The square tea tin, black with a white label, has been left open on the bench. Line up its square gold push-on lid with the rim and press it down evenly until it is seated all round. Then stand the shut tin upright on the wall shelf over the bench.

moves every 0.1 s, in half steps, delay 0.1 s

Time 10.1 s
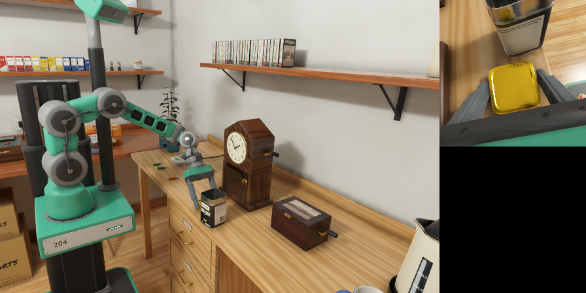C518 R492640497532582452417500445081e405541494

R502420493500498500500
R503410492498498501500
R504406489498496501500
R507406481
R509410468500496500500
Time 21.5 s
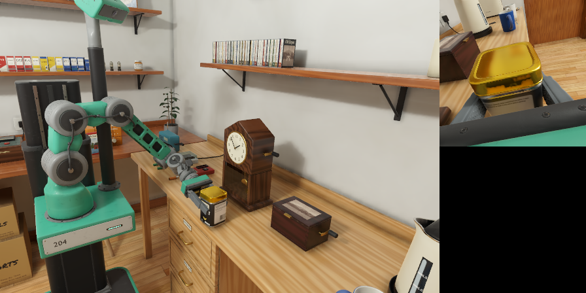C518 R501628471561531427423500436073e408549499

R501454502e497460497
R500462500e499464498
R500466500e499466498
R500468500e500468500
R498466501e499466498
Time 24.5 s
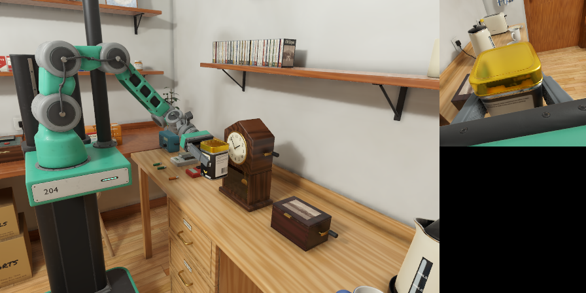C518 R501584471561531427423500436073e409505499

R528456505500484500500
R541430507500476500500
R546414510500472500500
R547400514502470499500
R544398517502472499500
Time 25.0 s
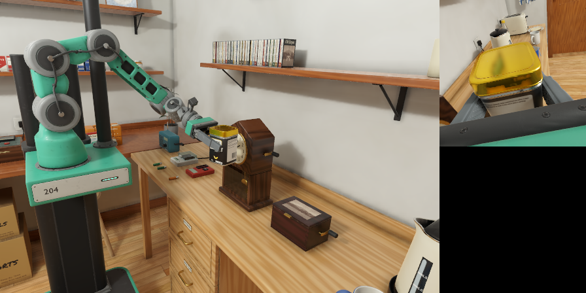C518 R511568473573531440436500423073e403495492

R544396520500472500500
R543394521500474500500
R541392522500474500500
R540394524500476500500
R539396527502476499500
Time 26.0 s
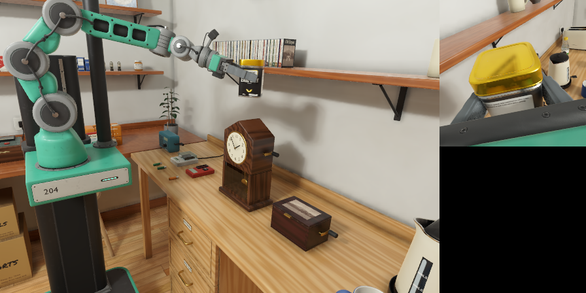C518 R533514486593531478477500403073e386477474

R551406543502478499500
R558410548502476499500
R563420551500474500500
R569428557500474500500
R575442561502476499500
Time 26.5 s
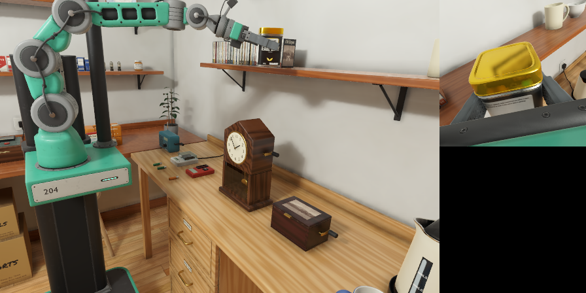C518 R548491498595532499499500400073e393475475

R581456562500476497500
R580476560500478497500
R575492554502482499500
R566504548502484499500
R558510542502486499500
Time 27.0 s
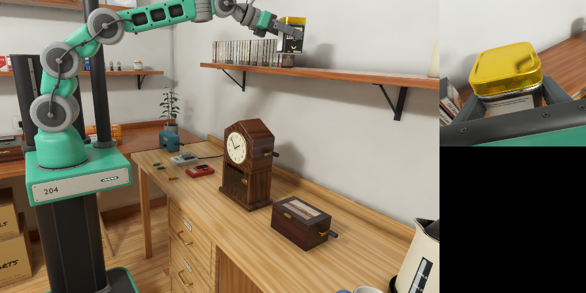C518 R568483514593531516517500402073e415482479

R552516534502490499500
R545518530502492499500
R538520525502494499500
R533520519
R523522511
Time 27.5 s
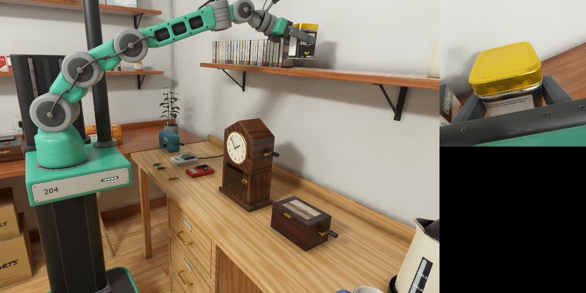C518 R580487522592531524525500403073e431495483

R515522505
R506512500
hold
hold
hold
R500504500
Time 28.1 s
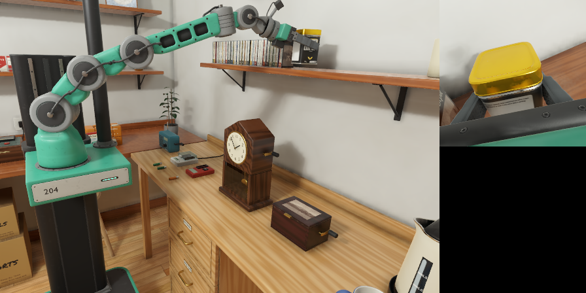C518 R583490523592531524525500403073e435499484

R500510500
R498512501
R497508500
R497506500
R499512498
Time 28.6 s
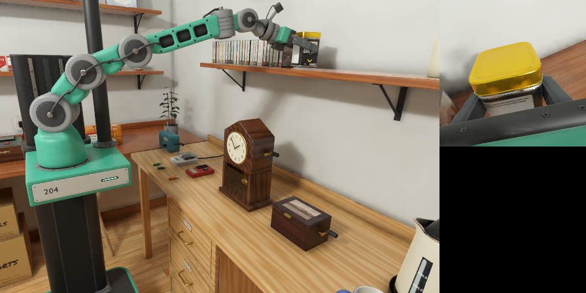C518 R583493523592531524525500403073e434499484

R499510498
R499508498
R499510498
R500512500
R500500500
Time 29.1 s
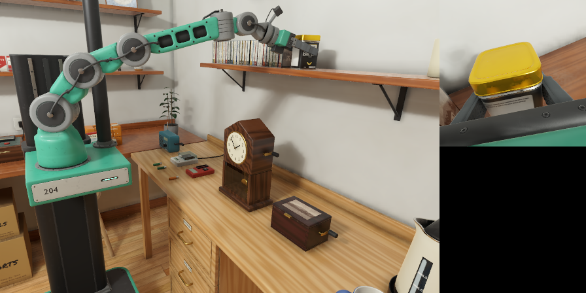C518 R583495523592530524525500403073e433498483

hold
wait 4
R500500500500500500526
hold
hold
hold
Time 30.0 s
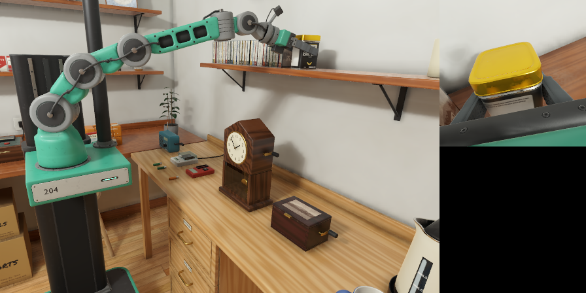C518 R583495523592531524525500403073e433498483

hold
hold
R497500500500500500511
R482496495
R462492491
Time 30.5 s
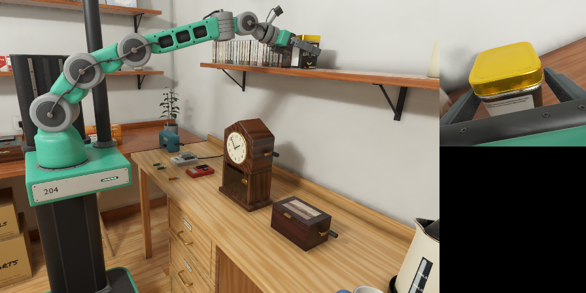C518 R583495523592531524525500403108e433498483

R437484483
R421486479
R409484476
R405484474
R411484475
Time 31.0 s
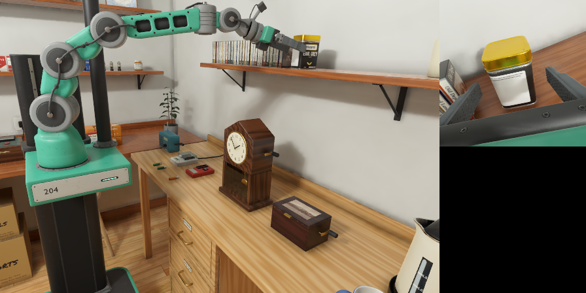C518 R566492519592530524525500403110e414483478

R421488477
R440490483
R458492489
R479498494
R493500498
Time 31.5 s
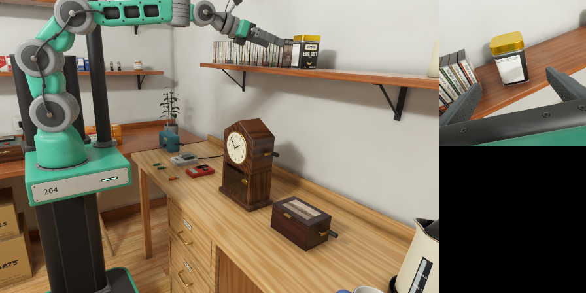C518 R548489513592530524525500403110e395475473

hold
hold
hold
hold
hold
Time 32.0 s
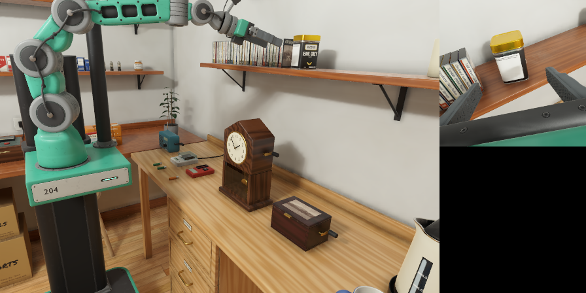C518 R547489513592531524525500403110e394475473

hold
hold
hold
hold
hold
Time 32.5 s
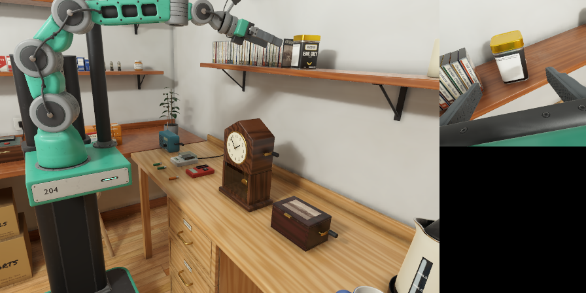C518 R547489513592531524525500403110e395475473

done
